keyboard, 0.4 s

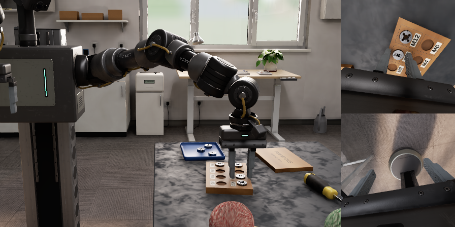R -484 216 1006, 0 100 0, -100 0 -3, 110. L 181 363 919, 0 100 0, -100 0 -3, 34. Camera 1243, 0 22 98, 100 0 0

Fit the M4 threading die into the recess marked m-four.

L> r1 x21
